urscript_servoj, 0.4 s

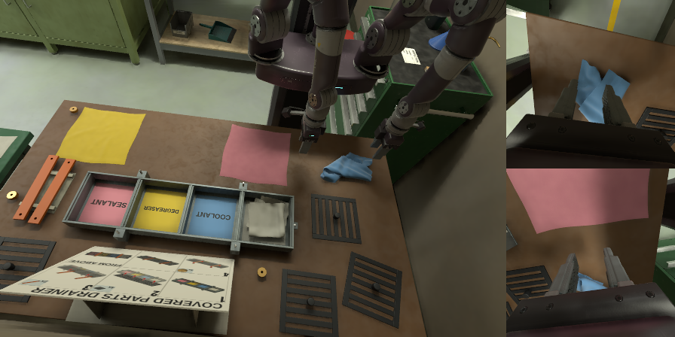R joints -34 12 50 100 0 17 -56, 317 -17 99, 1 1 -100, -100 1 -1, 43. L joints 17 20 38 122 1 0 -107, 293 260 85, 0 0 -100, 100 0 0, 42. Torso joints 811. Base. Camera 890 -208 812, -53 2 -85, -9 99 8
servoj([-0.5899, 0.2176, 0.8773, 1.7440, -0.0007, 0.2885, -0.9717]) # right
rq_move(138) # right
servoj([0.2966, 0.3465, 0.6587, 2.1341, 0.0093, 0.0008, -1.8747]) # left
rq_move(141) # left
set_torso([0.811])
set_base([0.000, 0.000, 0.0000])

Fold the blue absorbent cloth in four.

servoj([-0.6725, 0.2898, 0.8352, 1.6558, -0.0036, 0.3476, -0.8150]) # right
rq_move(144) # right
servoj([0.4724, 0.3357, 0.5970, 2.1425, 0.0145, 0.0654, -2.0559]) # left
